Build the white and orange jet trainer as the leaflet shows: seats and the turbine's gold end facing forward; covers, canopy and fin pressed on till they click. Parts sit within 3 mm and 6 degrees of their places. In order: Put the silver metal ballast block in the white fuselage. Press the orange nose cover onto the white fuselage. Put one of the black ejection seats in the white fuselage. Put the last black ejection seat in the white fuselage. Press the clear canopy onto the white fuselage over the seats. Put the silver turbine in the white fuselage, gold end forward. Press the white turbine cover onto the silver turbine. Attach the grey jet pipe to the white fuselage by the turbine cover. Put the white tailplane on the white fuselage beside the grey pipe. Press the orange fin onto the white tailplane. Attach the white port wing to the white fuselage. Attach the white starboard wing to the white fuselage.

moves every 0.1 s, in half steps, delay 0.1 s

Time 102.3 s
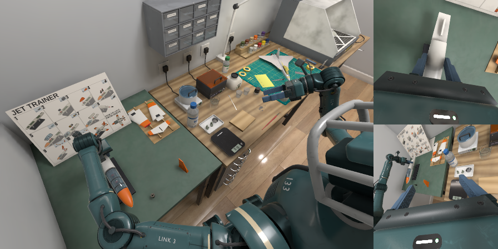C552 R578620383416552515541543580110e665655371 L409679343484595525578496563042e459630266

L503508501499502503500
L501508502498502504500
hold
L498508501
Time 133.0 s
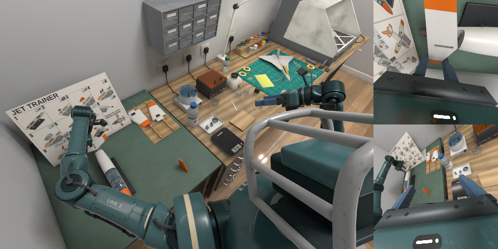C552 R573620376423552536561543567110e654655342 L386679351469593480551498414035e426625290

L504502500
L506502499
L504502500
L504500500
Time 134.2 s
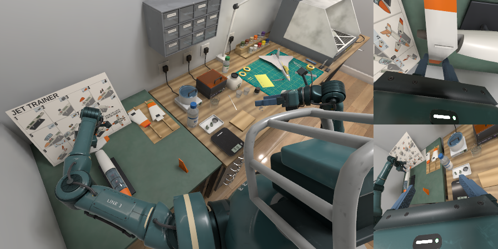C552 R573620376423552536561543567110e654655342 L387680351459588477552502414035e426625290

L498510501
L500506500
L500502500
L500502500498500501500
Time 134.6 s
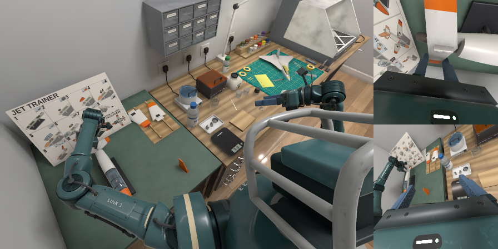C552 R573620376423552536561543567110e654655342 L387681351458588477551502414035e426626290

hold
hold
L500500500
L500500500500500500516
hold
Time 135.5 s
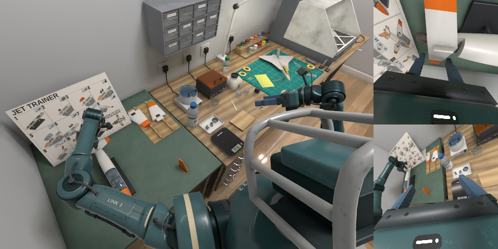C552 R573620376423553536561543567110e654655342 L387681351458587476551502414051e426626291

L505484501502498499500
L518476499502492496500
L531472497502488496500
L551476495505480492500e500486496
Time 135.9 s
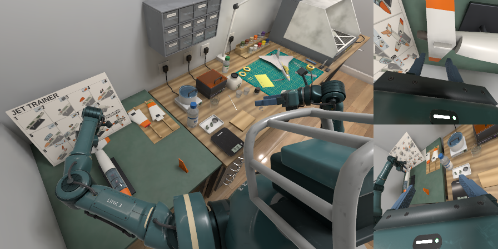C552 R573620376423552536561543567110e654655342 L389678351459588476553502415051e426625290

L565482491508472490470
L573486489509468488500
L575492489509466488500
L578496490512464488500
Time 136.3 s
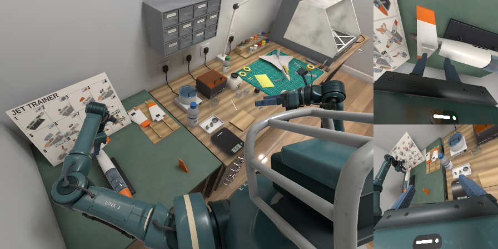C552 R573620376423552536561543567110e654655342 L401674349469592475568502426038e426623288

L580498489512464488500
L577498488513466490500
L578498490513466490500
L579498492514464492500
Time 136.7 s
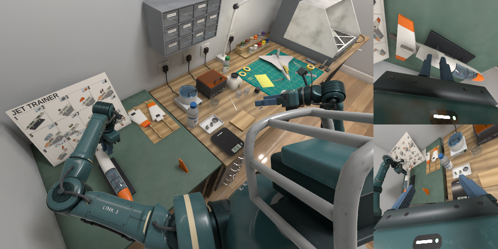C552 R573620376423552536561543567110e654655342 L418673347483596477584502446021e425624284

L576500491514464492500
L576500491515466493500
L576502491515466493500
L577502493516466495500
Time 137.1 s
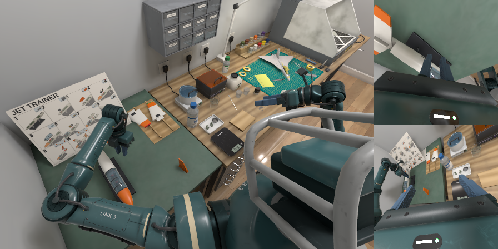C552 R573620376423552536561543567110e654655342 L434673345493599484595502470021e424624280

L576502494516464495500
L573502493517464497500
L573502493515464498500
Re501500502 L573502493516466500500e501494497
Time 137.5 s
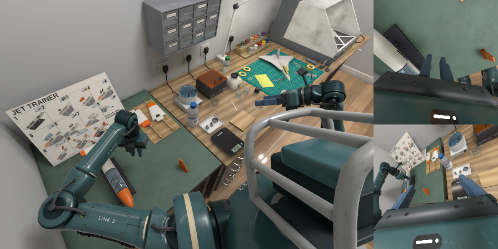C552 R573620376423552536561543567110e654655342 L451673343499600495600501495021e423625277

L573502493516466500500
L572502491517466501500
L572506491515464502500
L572508491514464503500
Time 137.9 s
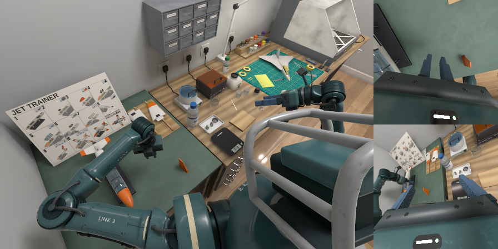C552 R573620376423553536561543567110e654655342 L466673342498600507598500520021e423624277

L571506494515466505500
L570508492515466505500
L569510491515464505500
L568514492514464508500e531498582
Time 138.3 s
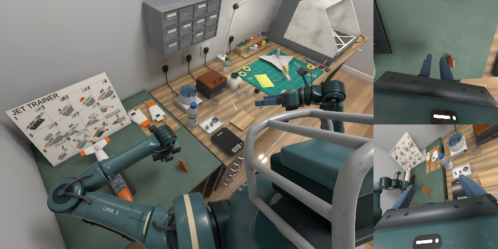C552 R573620376423553536561543567110e654655342 L481675340492598517590500544021e425625287

L566516493514466508500
L560516492512468509500
L550518491510472508500
L535514495506480506500
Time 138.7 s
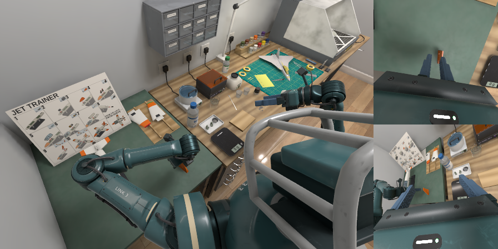C552 R573620376423553536561543567110e654655342 L495678338481595523576499565021e433625305

L522510498504488502500
L511506498503494501500
hold
hold
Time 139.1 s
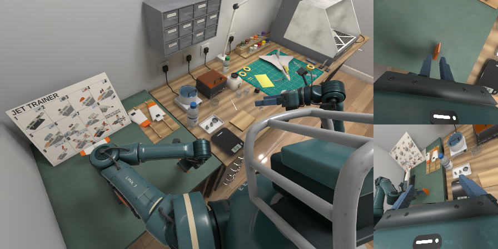C552 R573620376423553536561543567110e654655342 L501681337476594524569499573021e440627314

hold
hold
L499508503498498501500
L501520506
L501532509500496500500
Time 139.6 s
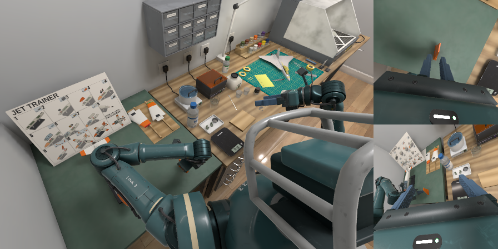C552 R573620376423552536561543567110e654655342 L501682338475594523568500573021e440628314

L497540511499496498500
L492544510
L489542509
L491534508
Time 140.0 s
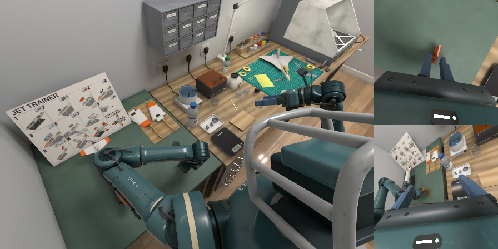C552 R573620376423553536561543567110e654655342 L500690340475594522567500575021e440632314

L492526507
L496520505e499502498
L497514502
hold
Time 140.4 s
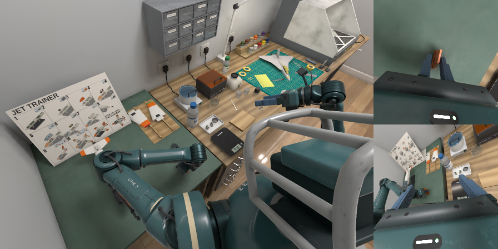C552 R573620376423552536561543567110e654655342 L498696341475594522567500575021e439634312

L500502500
L500500500500500500479
hold
L500500500
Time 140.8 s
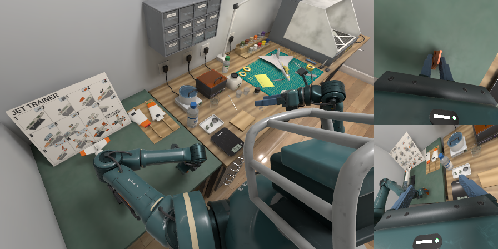C552 R573620376423552536561543567110e654655342 L498696341475594522567500575014e439634312

hold
hold
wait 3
L500494500
L498484501
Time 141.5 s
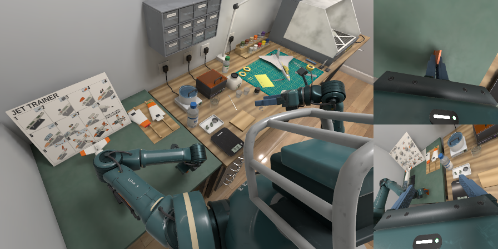C552 R573620376423552536561543567110e654655342 L498696341475594522567500575004e439634312

L488468503
L473454505502502499500
L450446509
L430442512501504497500
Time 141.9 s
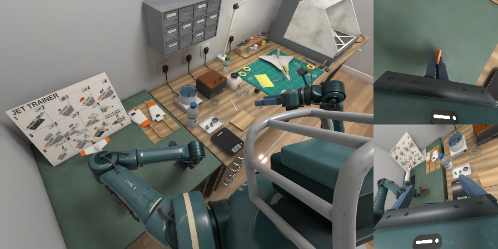C552 R573620376423552536561543567110e654655342 L496690342476594523567499574004e436631309

L415446514501504497500
L406454515501504497500
L399462515501504497500
L395466517501504497500
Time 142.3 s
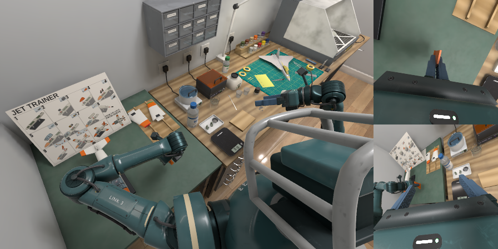C552 R573620376423552536561543567110e654655342 L478679345479595524569497572004e427625291

L394470518502504496500
L394474518502504496500
L393478516501504497500
L391482517502504499500
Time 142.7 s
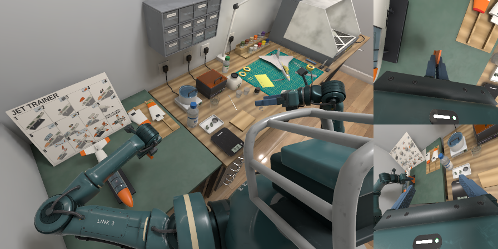C552 R573620376423552536561543567110e654655342 L456672348482595526571494570004e422624273

L392486519502504499500
L393486516501504497500
L393490516502506496500
L391494517
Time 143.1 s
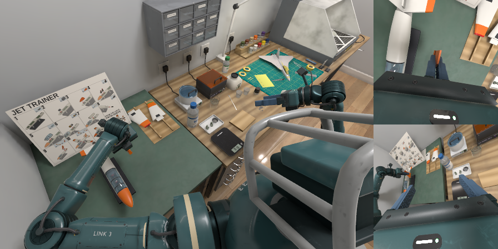C552 R573620376423552536561543567110e654655342 L433668352485595527573492568004e422624265

L391496517502504499500
L394500518501504497500
Re500502500 L403506517501504497500e501494521
L417510513502504499500
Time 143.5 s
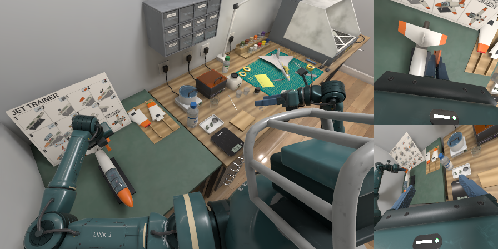C552 R573620376423552536561543567110e654655342 L410668355488595528575490565004e422625265

L441508510
L464510506500502500500
L484506505
hold
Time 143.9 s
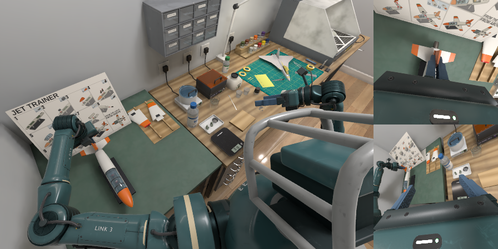C552 R573620376423552536561543567110e654655342 L396670358490595529576488564004e422624269

L500500500
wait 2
L501502502
L501504502502500499500
L501506502
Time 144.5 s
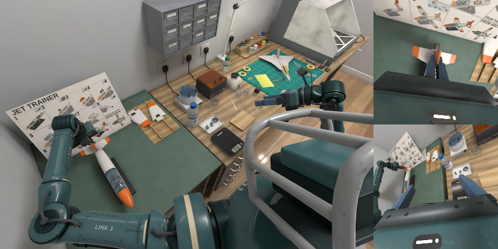C552 R573620376423552536561543567110e654655342 L395670358490595529576489564004e422624270

L501506502
L501508502
L501508502
L500506500
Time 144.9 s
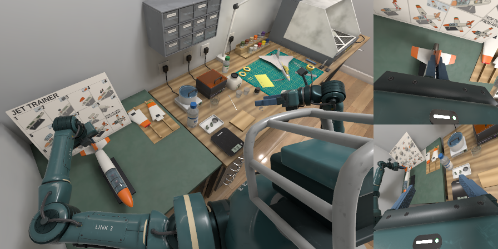C552 R573620376423552536561543567110e654655342 L395671358490595530576488563004e422624270

L502504499
hold
L504504500
L506504499
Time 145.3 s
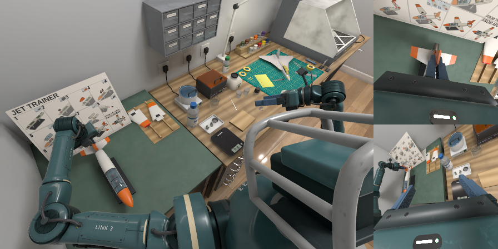C552 R573620376423552536561543567110e654655342 L396672358490595530576488563004e422624269

hold
L504502500
L505502501501500502500
L505502501500500507500
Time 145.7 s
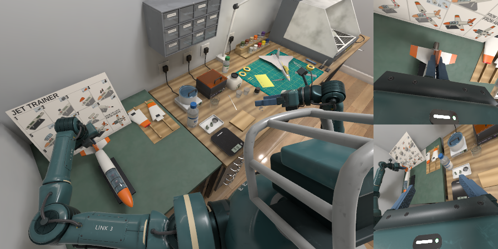C552 R573620376423552536561543567110e654655342 L396673358490595530576488564004e422624269

L504504502497502511500
L503504501496502512500
L501504502496500512500
L501508502497500511500
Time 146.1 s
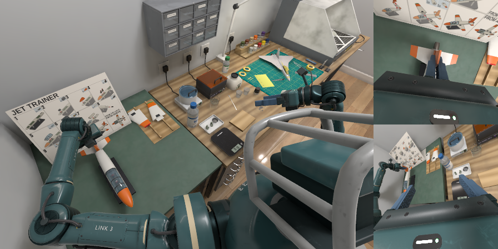C552 R573620376423553536561543567110e654655342 L397673358483595528577495563004e422625269

L499512503
L498516501499500503500
L498518501
L497524502
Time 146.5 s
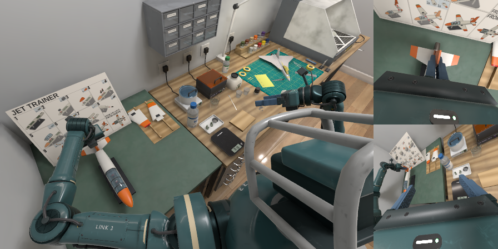C552 R574620376423552536561543567110e654655342 L397675358479594527578500563004e422625270

L497528502
L497530502
L497528502
hold
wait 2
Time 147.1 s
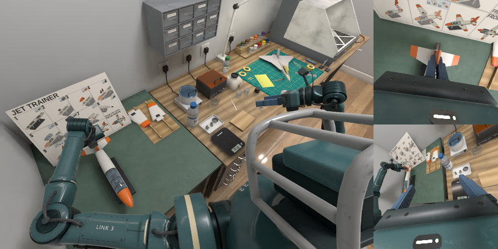C552 R574620375423552536560543567110e654655342 L397675358478594527577500563004e422625270

L497512502
L498498501
L498494501
hold
hold
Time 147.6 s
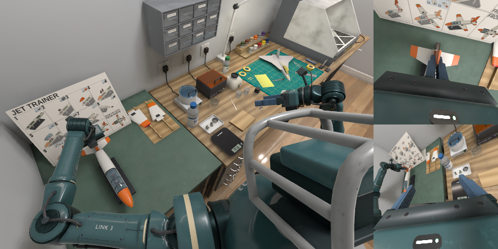C552 R573620376423553536561543567110e654655342 L397675358479594527577500563004e422625269

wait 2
L498496501
L498498501501500502517
hold
L498500501
hold
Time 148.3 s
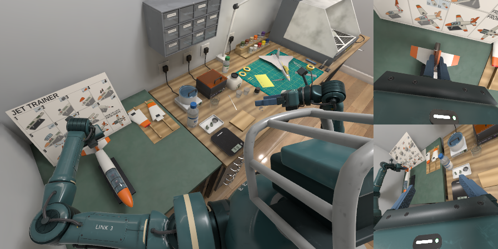C552 R573620376423552536561543567110e654655342 L397675358478594527577500563014e422625269

L500500500
L502492499
L503480498
L504462495499498498500
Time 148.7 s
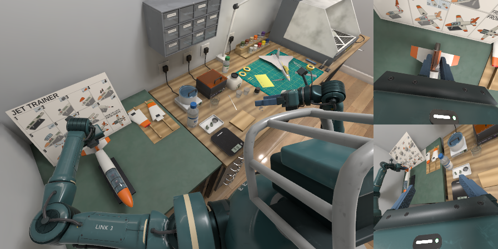C552 R573620376423552536561543567110e654655342 L397674358478594527577500563021e422625269

L505448497498496497500
L510438505496492493500
L517436516491488489540
L526448531488482484540
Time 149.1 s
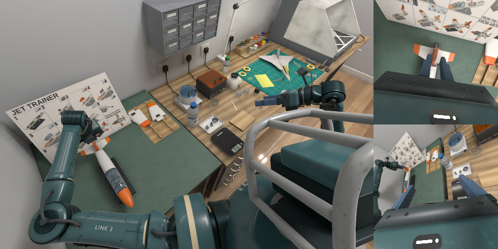C552 R573620376423552536561543567110e654655342 L398664358480595525575499566021e422623271

L529468543488476479540e517476578
L530500550487474478500
L530526550489474478500
L526548538490476480500
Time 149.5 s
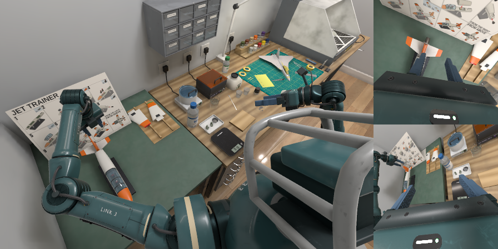C552 R573620376423552536561543567110e654655342 L404657366490599514564495577053e425619287

L518552526491478482500
L511542514494484487500
L507528508498490492500
L501514502500494496500
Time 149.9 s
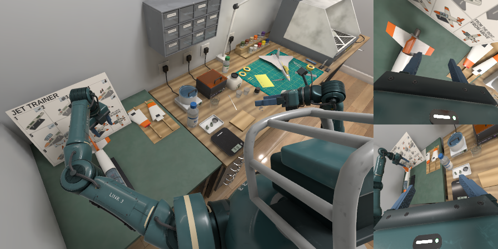C552 R573620376423553536561543567110e654655342 L408666372501600507551493586066e429621297

hold
L500500500
hold
B500500499
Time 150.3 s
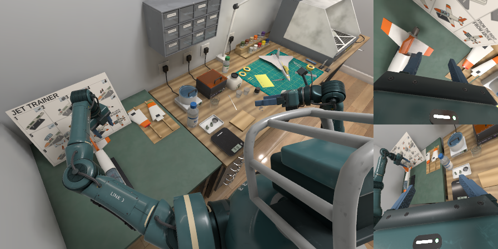C552 R573620376423552536561543567110e654655342 L409669373504600507548492587066e430622298

B500500490
B499500473
B499501455
B499502443
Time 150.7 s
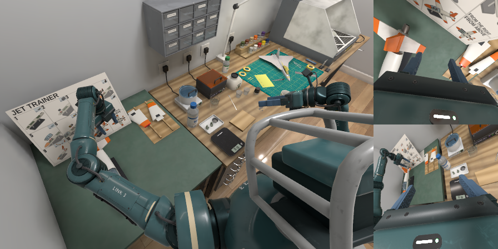C552 R579620375425553540564543564110e657655339 L414669380504600507552492585066e431622302

B498502438
B498502439
B499501447
B499501462
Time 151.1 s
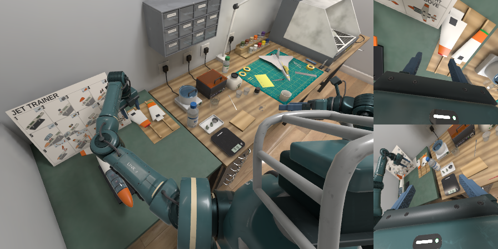C552 R598620368433552553574543552110e668655320 L437668403505600506567492574066e439622323

B500500481
hold
hold
hold
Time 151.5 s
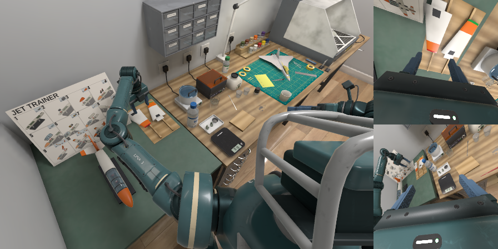C552 R604620366436552556577543548110e672655311 L444669409506600505570492571066e444622331

hold
hold
L500512500
L500526500
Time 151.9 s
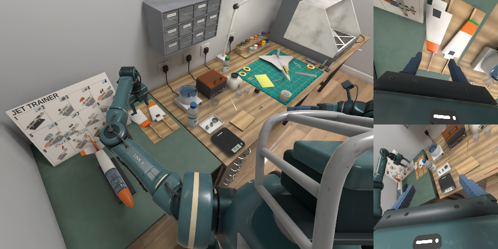C552 R603620366436552556577543548110e672655312 L444669409506600506570492571066e444622331

L500548500
L501566502
L501574502500502500500
L503572501
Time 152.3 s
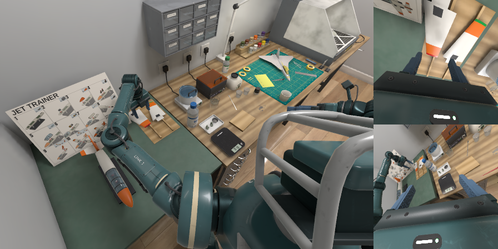C552 R603620366436552556577543548110e672655312 L444680409506600505570492571066e443626331

L502554499
L500534500
L501516502
hold
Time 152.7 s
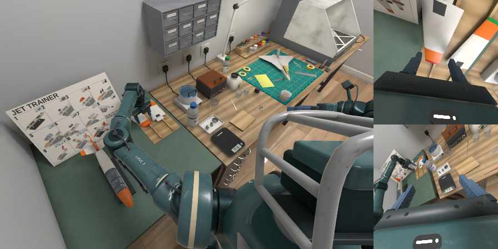C552 R603620366436552556577543548110e672655312 L445690409506600505571492570066e444630331

L500500500
hold
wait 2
L490510503500498500504
L483520506500496500500
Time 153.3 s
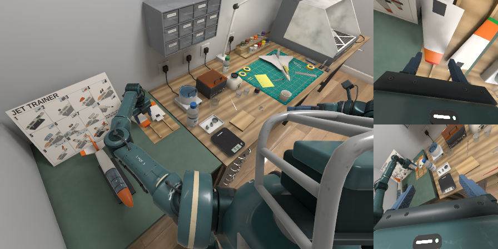C552 R603620366436552556577543548110e672655312 L445690409506600506571492570066e444630331

L485530507
L493534504500498500500
L497530502
L498520501
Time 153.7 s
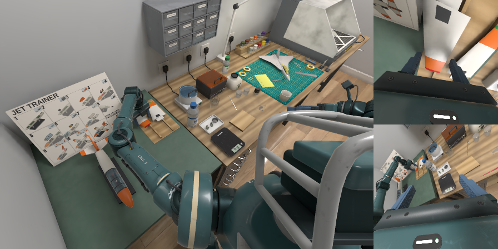C552 R603620366436552556577543548110e672655312 L442697410506600505569492572070e446632333

hold
L500502500
L500500500
L500500500500500500473
hold
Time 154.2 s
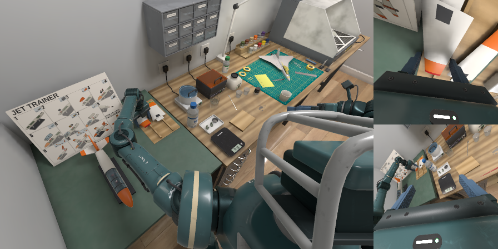C552 R603620366436552556577543548110e672655312 L442699411506600505569492572070e446634333

hold
hold
hold
hold
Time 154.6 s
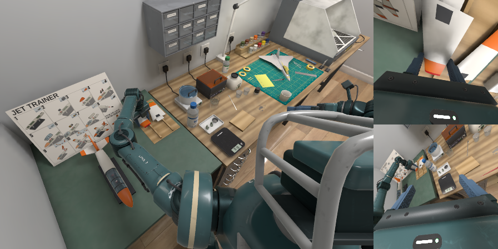C552 R603620366436552556577543548110e672655312 L442699411506600505569492572057e446634333

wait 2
L501496502
L502488503
L507474508
L512462512
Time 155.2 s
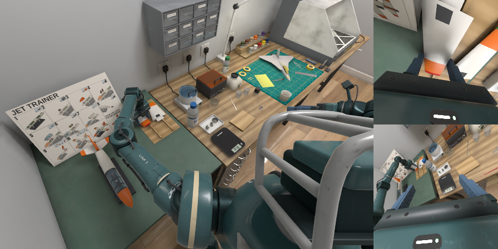C552 R603620366436553556577543548110e672655312 L442697411506600505569492572057e447633334

L517446516
L517432516
L514418512
L510410508
